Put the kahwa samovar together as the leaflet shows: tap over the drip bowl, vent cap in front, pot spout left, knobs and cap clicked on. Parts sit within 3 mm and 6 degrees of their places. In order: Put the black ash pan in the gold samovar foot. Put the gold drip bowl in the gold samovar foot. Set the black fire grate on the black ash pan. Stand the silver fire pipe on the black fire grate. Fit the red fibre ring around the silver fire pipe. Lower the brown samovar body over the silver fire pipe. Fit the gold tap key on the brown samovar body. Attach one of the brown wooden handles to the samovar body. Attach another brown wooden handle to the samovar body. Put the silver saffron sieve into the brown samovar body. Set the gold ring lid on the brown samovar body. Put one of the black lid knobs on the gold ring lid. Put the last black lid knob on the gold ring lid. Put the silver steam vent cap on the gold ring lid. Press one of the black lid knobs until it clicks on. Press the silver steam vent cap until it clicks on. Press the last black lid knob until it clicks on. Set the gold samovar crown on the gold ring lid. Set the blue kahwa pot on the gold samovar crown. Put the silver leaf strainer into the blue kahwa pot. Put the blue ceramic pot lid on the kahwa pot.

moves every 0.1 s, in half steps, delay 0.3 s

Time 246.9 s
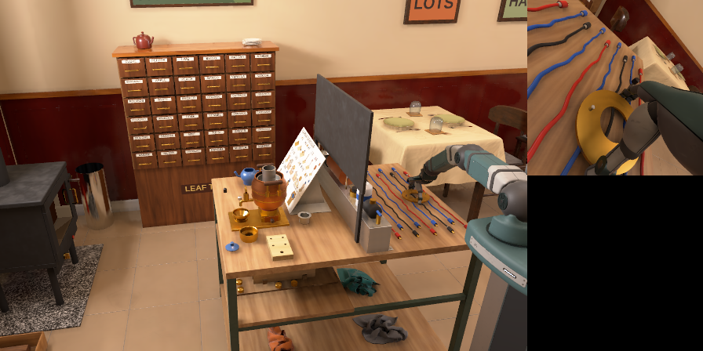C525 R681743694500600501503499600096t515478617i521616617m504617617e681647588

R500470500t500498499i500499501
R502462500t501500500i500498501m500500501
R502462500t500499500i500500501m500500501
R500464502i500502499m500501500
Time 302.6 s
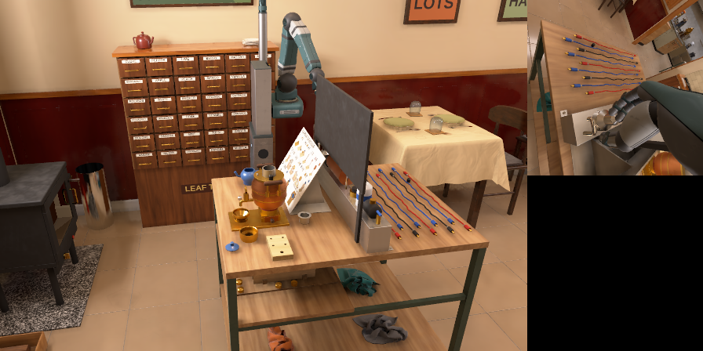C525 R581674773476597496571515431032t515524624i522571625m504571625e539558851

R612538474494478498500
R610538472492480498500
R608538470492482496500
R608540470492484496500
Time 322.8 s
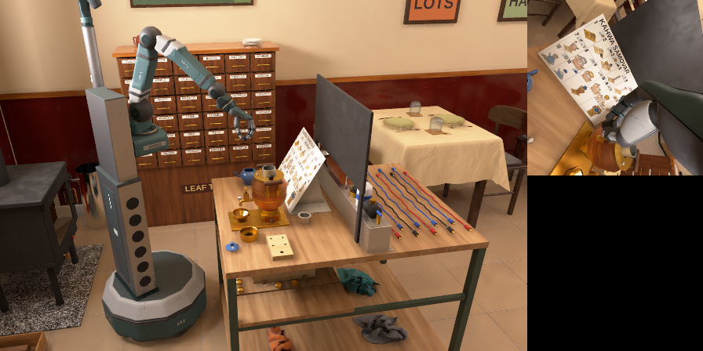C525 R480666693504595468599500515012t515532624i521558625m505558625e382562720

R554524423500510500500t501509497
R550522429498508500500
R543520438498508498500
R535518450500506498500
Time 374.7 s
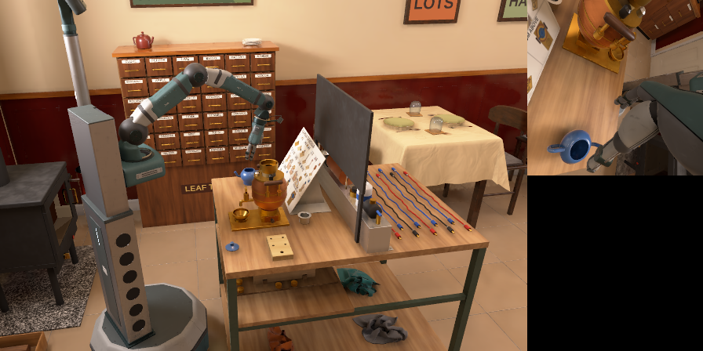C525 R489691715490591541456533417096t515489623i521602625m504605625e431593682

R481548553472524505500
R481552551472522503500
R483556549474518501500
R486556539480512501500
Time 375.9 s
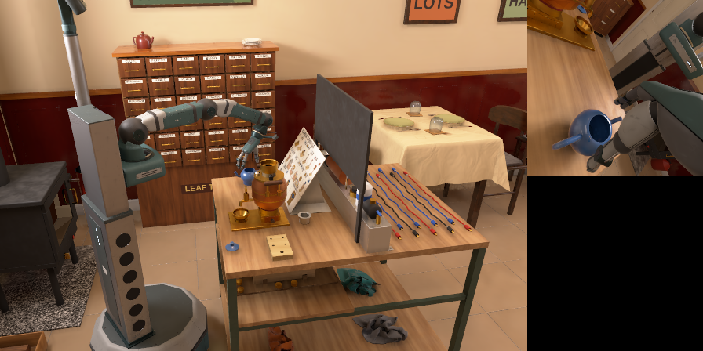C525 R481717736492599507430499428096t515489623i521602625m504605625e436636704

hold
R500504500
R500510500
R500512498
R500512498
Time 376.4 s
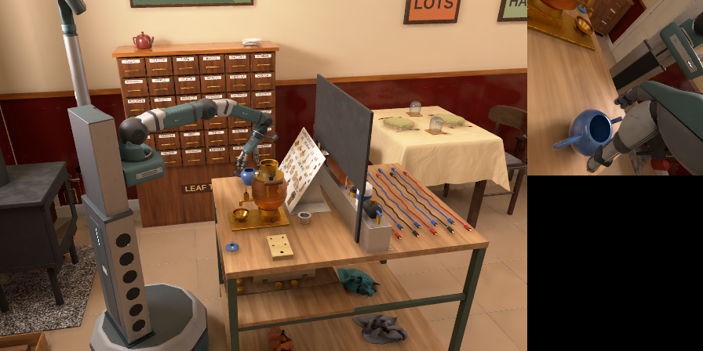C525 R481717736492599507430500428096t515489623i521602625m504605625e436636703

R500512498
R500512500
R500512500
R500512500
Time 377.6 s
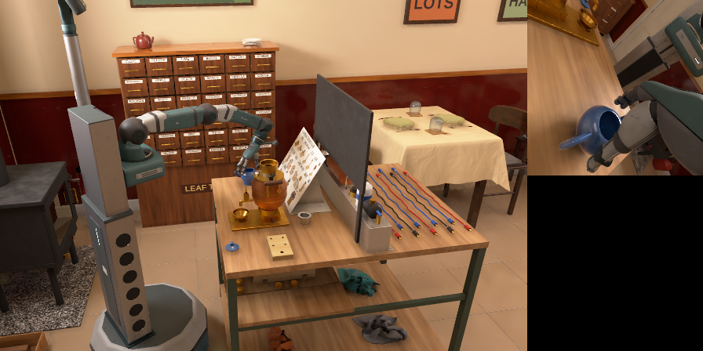C525 R481725736492599507430500428096t515489623i521602625m504605625e436642704

R500512500
R500512500
R500512500
R500512500
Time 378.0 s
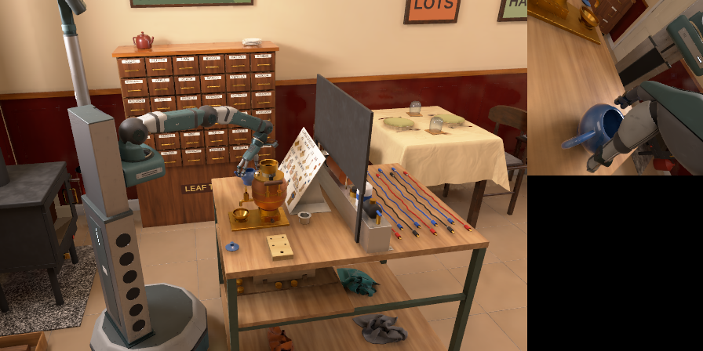C525 R481727736492599507430500428096t515489623i521602625m504605625e436644704

R500512500
R500512500
R500510500
R500510500
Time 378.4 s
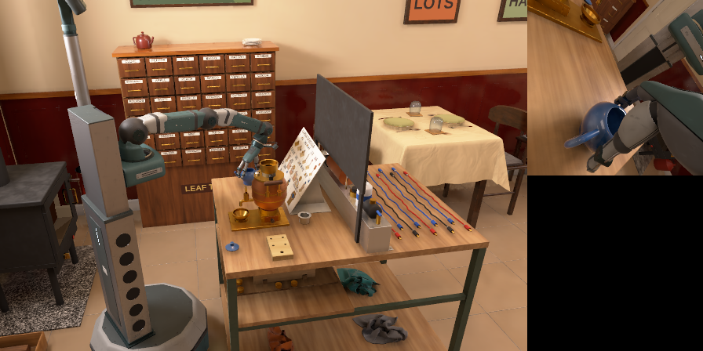C525 R481730736492599507430500428096t515489623i521602625m504605625e436647704

R500508500
hold
hold
Rt500504501i500502499m500495500
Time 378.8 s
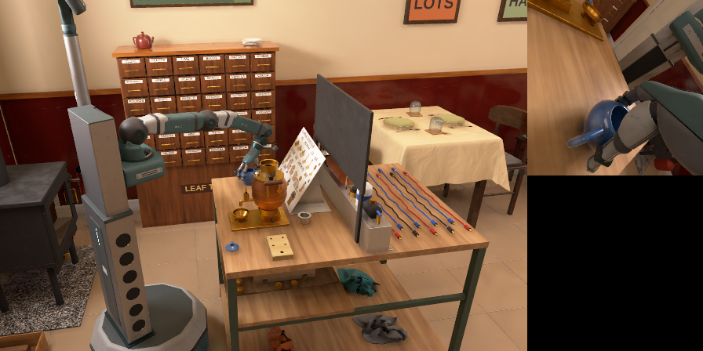C525 R481732736492599507430500428096t515489623i521602625m504605625e436649704

Rt500510501
Rt500508501m500495500
Rt500505500m500495500
Rt500499500i500503499m500495500
Rt500505501i500499500m500499500
Rt500511501i500496501m500499500
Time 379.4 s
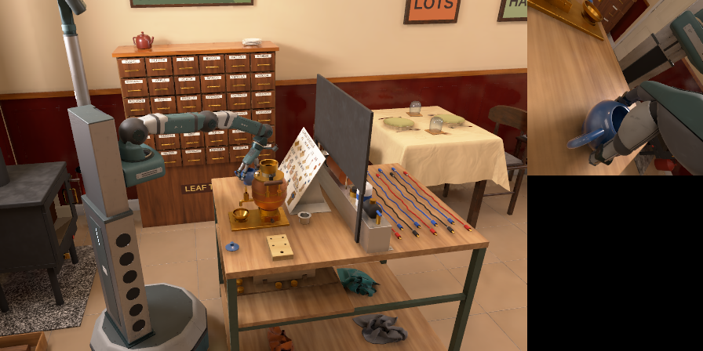C525 R481732736492599507430500428090t515496624i521601626m504600625e436650704

Rt500516502i500494502m500499501
Rm500498500
Rt501515501i500494501m500497500
R500498498t500512501i500493502m500496500
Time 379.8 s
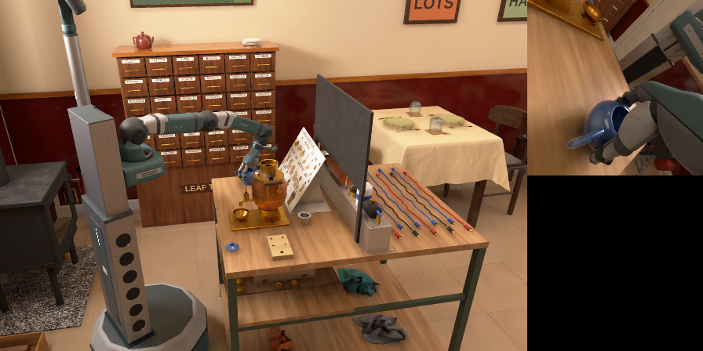C525 R481732736492599507430500428086t515497624i521599626m504597625e436650704

R500492500m500495500
R500482500
R500470500
R500464500
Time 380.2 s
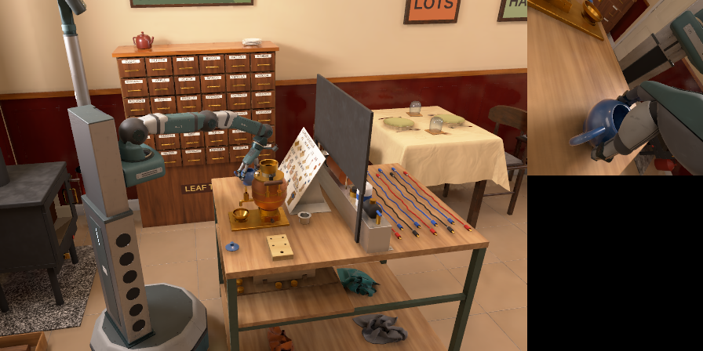C525 R481732736492599507430500428084t515500625i521600626m504597625e436649703

R500464500
R500472500
R500484498
R500492498
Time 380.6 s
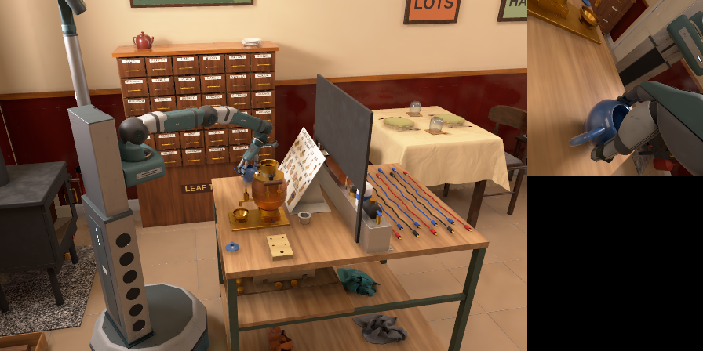C525 R481725736492599507430500428084t515500625i521600626m504597625e436642704

hold
hold
R494486498502498500500
R488472493506494500500
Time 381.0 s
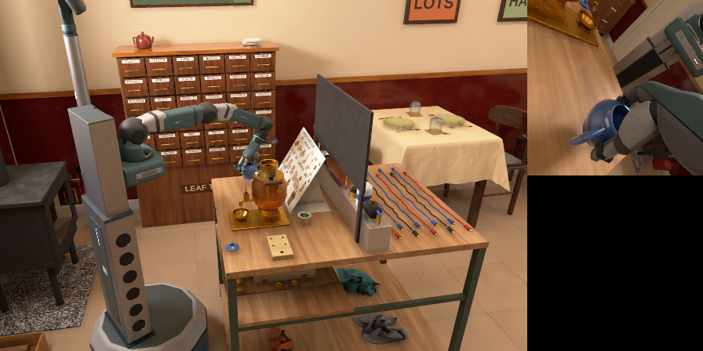C525 R481723736492599507430500428084t515500625i521600626m504597625e436640704

R484454491512488501500
R481448487518482501500
R481446487522476501500
R479448485524472501500t501511500i499493501
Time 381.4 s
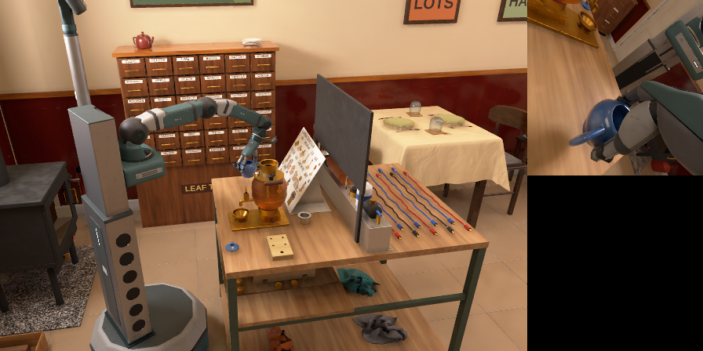C525 R479720735492599510432502426084t515500625i521600626m504597625e436634703

R481452487524472499500
R483454487522472499500
R485458489520472499500
R486460491520470499500
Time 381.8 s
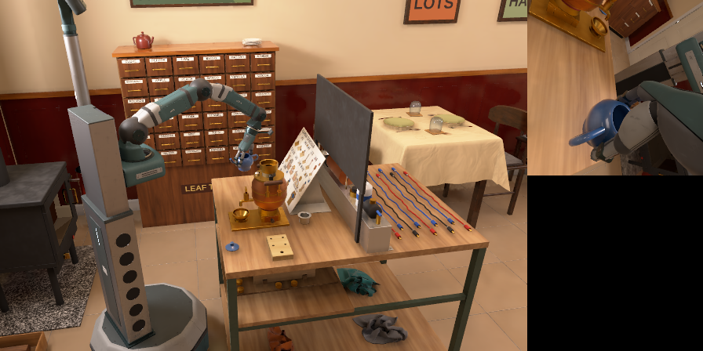C525 R475708733489596525449516416083t516500625i521598626m504597625e431608698

R486462491520470499500
R487460489520470497500
R487462489520470497500
R486462491518468497500
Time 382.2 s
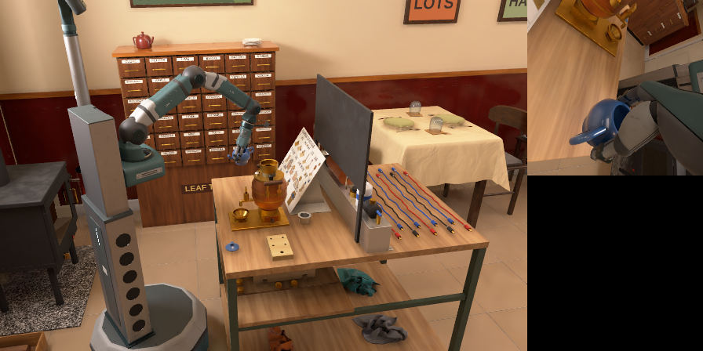C525 R472701731484592536465528411083t516500625i521598626m504597625e427598695

R486464491518468497500
R486464491516468495500
R486462491516468495500
R486462493516468493500t499511501
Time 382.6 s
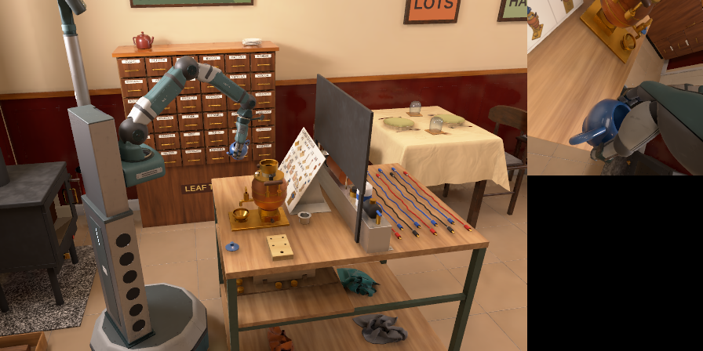C525 R469693729477587544486541410083t516500625i521598626m504597625e421588689

R486462493514468493500
R486462491514468493500
R486460491512466493500
R486458491512466493500
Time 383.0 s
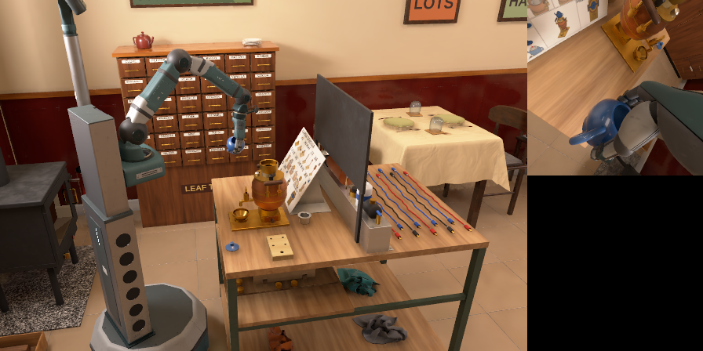C525 R465684728470582548512553416083t516500625i521598626m504597625e413577683

R484454491513466491500
R482454491511468491500
R480452491511468491500
R482450491509470490500
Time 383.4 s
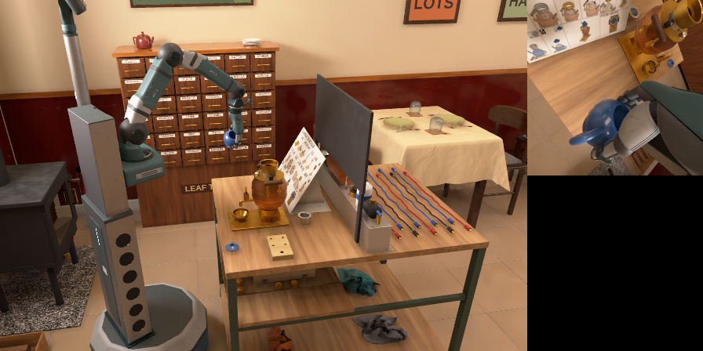C525 R463677726463580547531558425083t516500625i521598626m504597625e408572679

R482450491506476492500
R482452491504482494500
R484458491502490498500
R488466493500496500500
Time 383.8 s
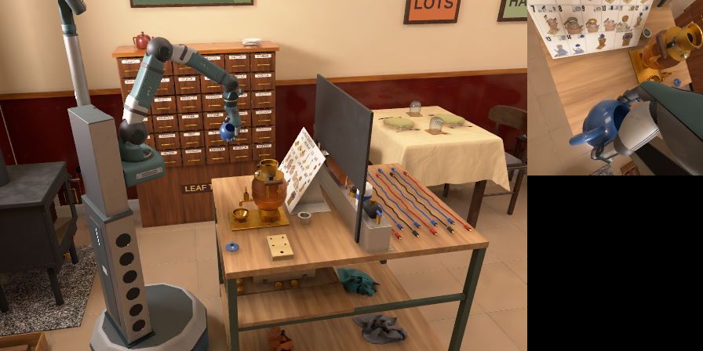C525 R459667725459580544551560439083t516500625i521598626m504597625e399566673

R494480496
hold
R500500500
hold
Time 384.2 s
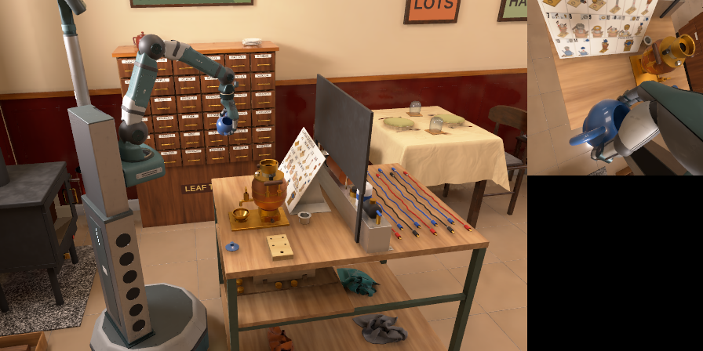C525 R456659723458580543556560443083t516500625i521598626m504597625e393563668

hold
B500500504
B500500513
B500500524
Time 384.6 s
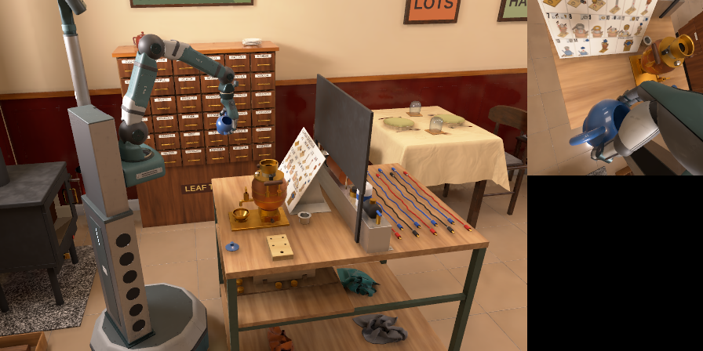C525 R455659723457580543556560443083t516500625i521598626m504597625e393563668

R498498502t498511501 B500500534
B500500542
B500500551
B500500559
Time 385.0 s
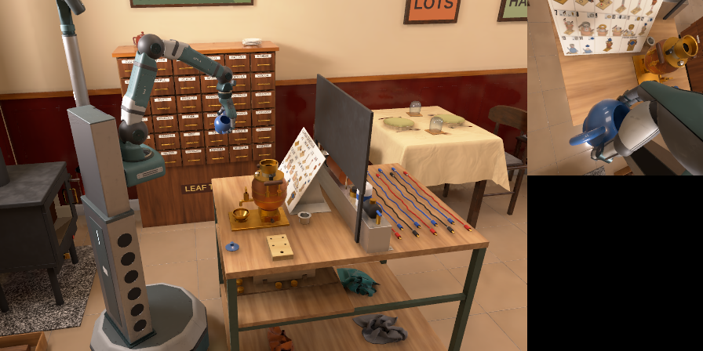C525 R452659727456580541558560445083t515500625i521598626m504597625e392563669

R498500500 B500500566
Rt501511501 B500500571
B500500576
R500498500 B500500581
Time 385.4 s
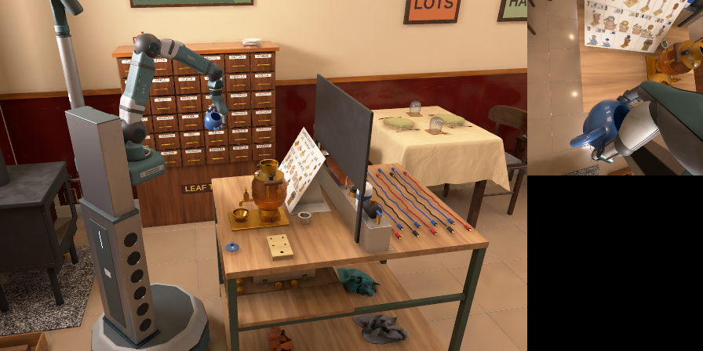C525 R437659741450580534566560455083t514500625i521598626m504597625e388563674

B500500584
B500500586
B500500586
B500500585
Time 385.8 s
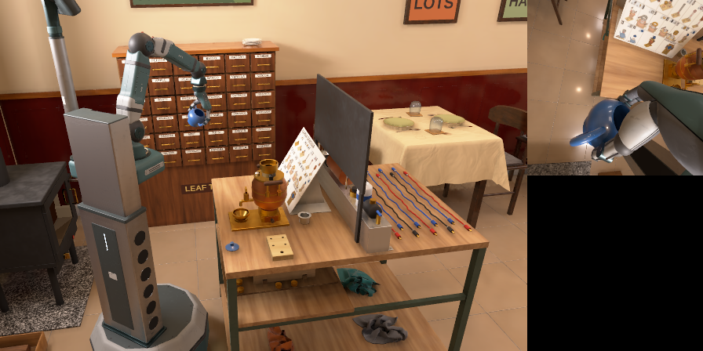C525 R410659758443580520575560473083t515501625i521598626m504597625e378563681

B500500583
B500500580
B500500577
B500500571
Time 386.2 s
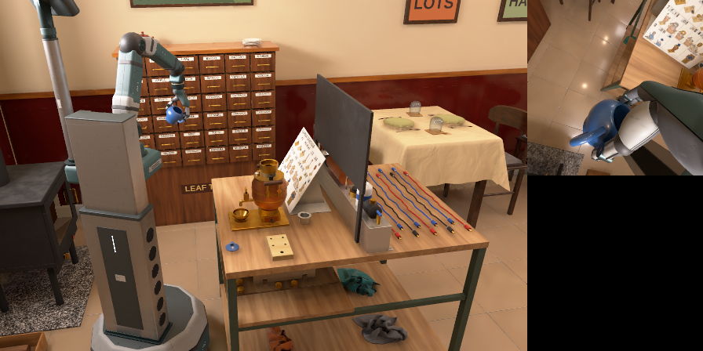C525 R384659766440580507579560489083t515501625i521598626m504597625e370563684

B500500565
B500500558
B500500550
B500500541
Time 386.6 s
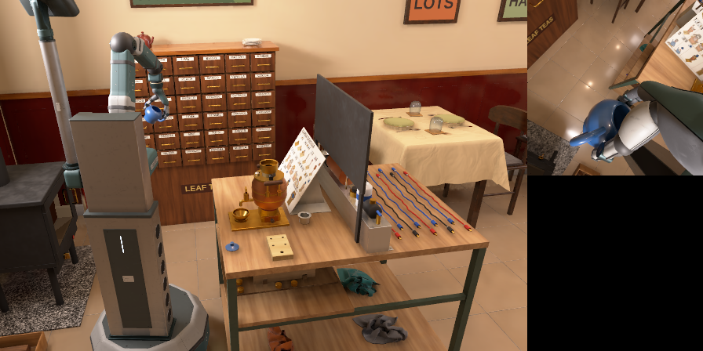C525 R356659769440580494580560507083t515501625i521598626m504597625e360563686

B500500532
R502498500 B500500522
R504500500t501510501i500495502 B500500513
hold
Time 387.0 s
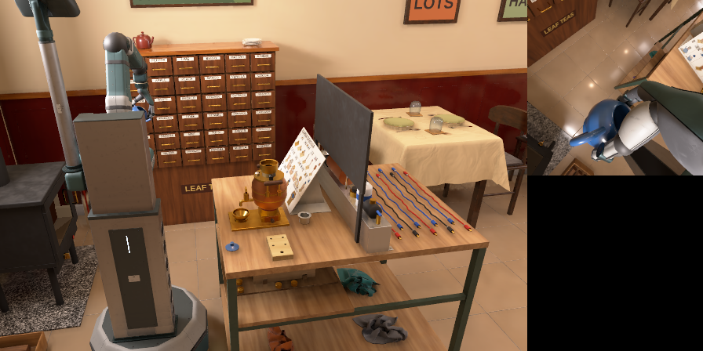C525 R337659767442580485578560518083t515501625i521598626m504597625e353563686

hold
R502498500
hold
hold
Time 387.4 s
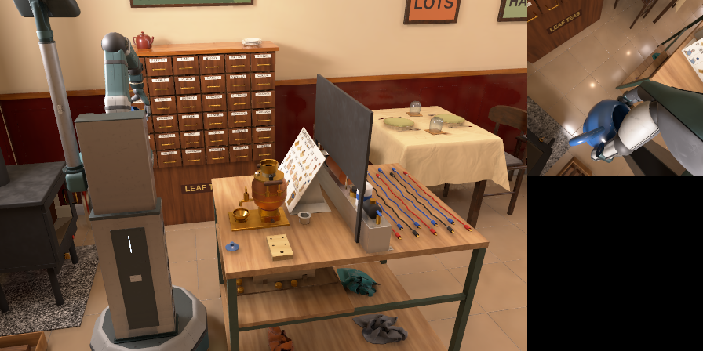C525 R335659767442580484577560520084t515500625i521600626m504597625e352563685

hold
B498500500
B492500500
B483500500
B473500500
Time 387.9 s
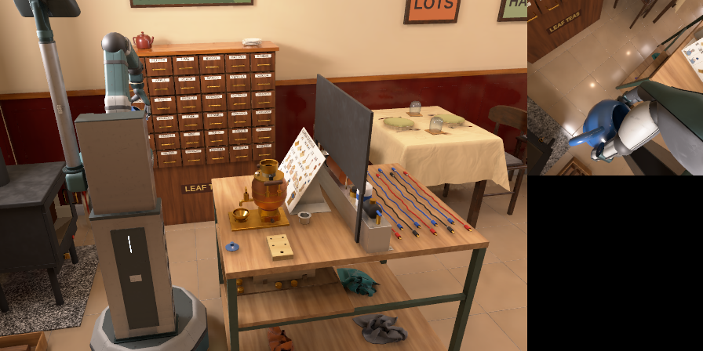C525 R335659767442580484577560520084t515500625i521600626m504597625e352563685

B464500501
B455500501
B448500501
B441500500
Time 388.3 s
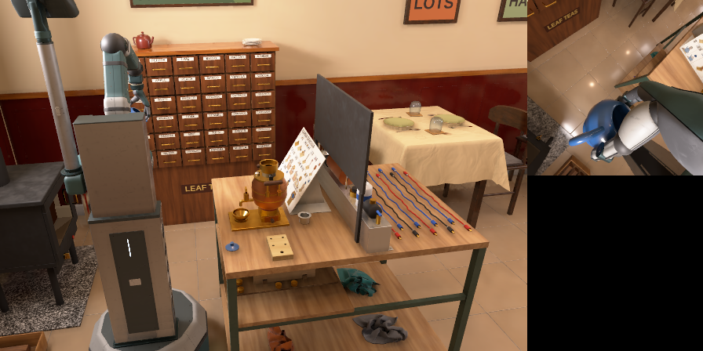C525 R336659759442580484577560520084t515500625i521600626m504597625e353563679

B436500500
B431500500
B428500501
B428500501
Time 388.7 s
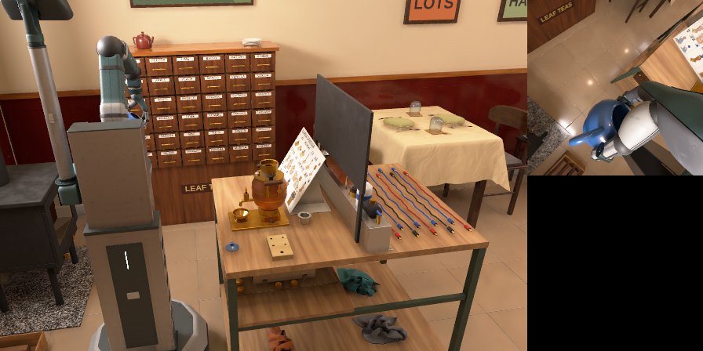C525 R341659734442580484577560520084t515500625i521600626m504597625e358563652

B428500501
B428500501
B431500501
B435500500
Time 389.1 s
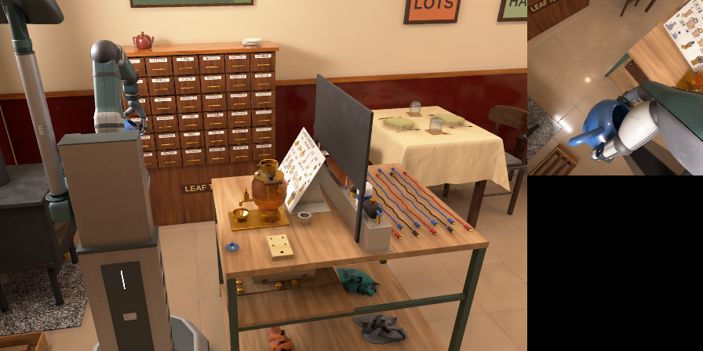C525 R345659708442580484577560520084t515500625i521600626m504597625e362563630

B441500500
B447500500
B454500501
B462500500
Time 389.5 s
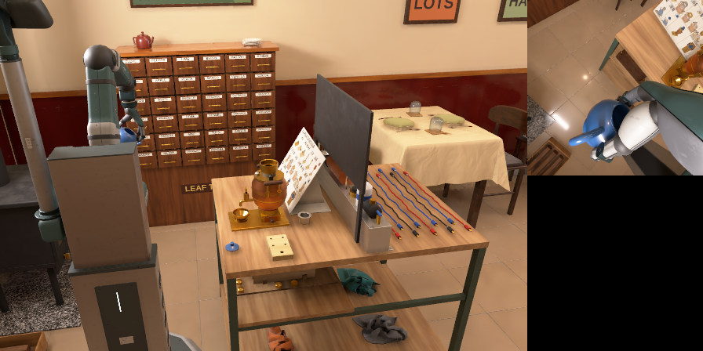C525 R351659677442580484577560520084t515500625i521600626m504597625e368563596

B472500500
B482500500
B491500500
B496500503
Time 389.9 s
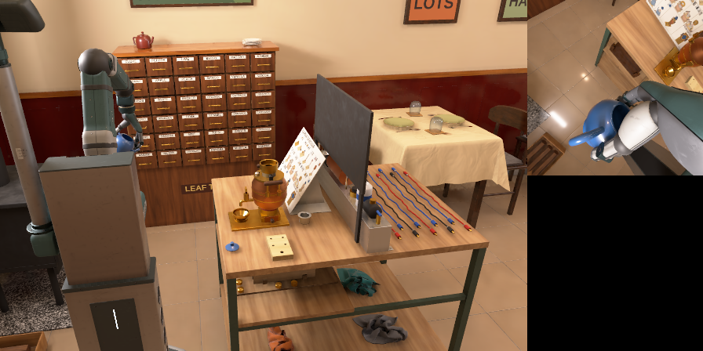C525 R353659662442580484577560521084t515500625i521600626m504597625e370563582

B496500508
B491500515
B486500523
B481499530
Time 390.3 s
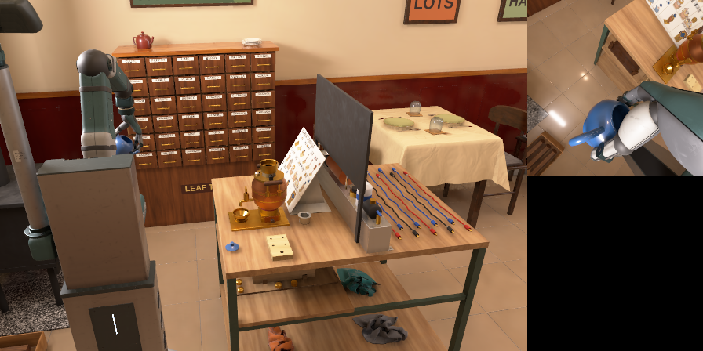C525 R353659659442580484577560521084t515500625i521600626m504597625e371563577

R498498498 B477499537
B473499542
B470499548
B466498555
